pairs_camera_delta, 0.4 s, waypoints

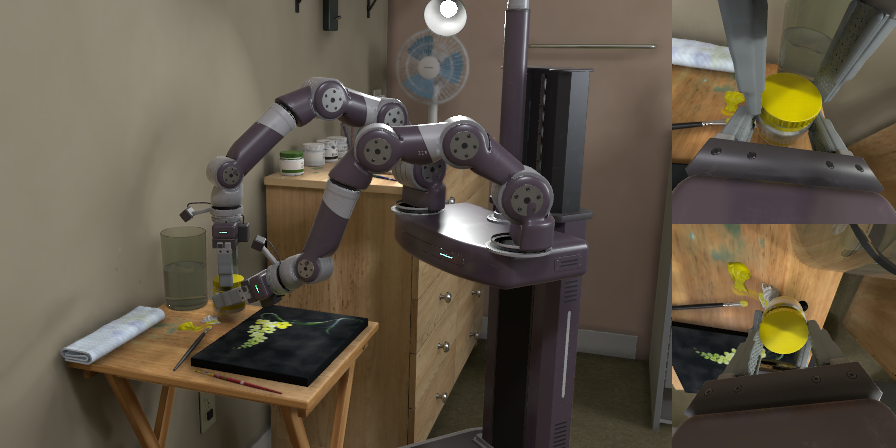R -230 111 1642, 0 97 23, 2 -23 97, 65. L -231 155 1652, -84 30 46, 41 -21 89, 69. Camera 1278, 0 -97 -24

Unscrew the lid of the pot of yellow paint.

R: position x=+2 y=-2 z=+0 rotation rx=+0.0 ry=+0.0 rz=-0.1 grip=+18 | L: position x=+0 y=-2 z=+0 rotation rx=+0.1 ry=+0.0 rz=+0.0 grip=-10
